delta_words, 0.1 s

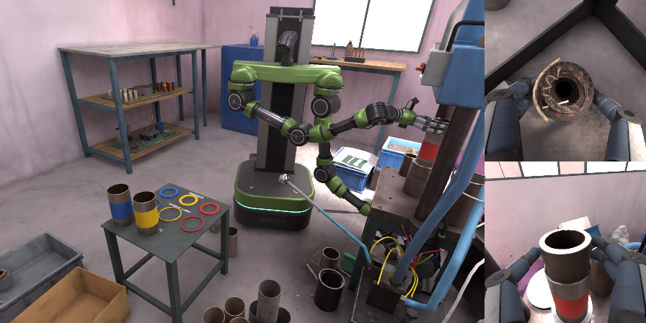R 779 329 1029, 86 10 -50, -50 0 -87, 76, tips 0 -47 146, 12 46 146, -12 46 146. L 854 1069 1121, 47 87 13, 26 1 -97, 61, tips 0 39 145, 12 -39 147, -12 -39 147. Base. Camera 1119, 2 45 89, 100 -4 0

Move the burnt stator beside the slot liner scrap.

R left 1 up 1 away 1 tipaway 0 close 1t500500500i500500500m500500500 L left 9 up 35 near 5 cw 1 close 15t500465489i500530493m500531492 B500500500
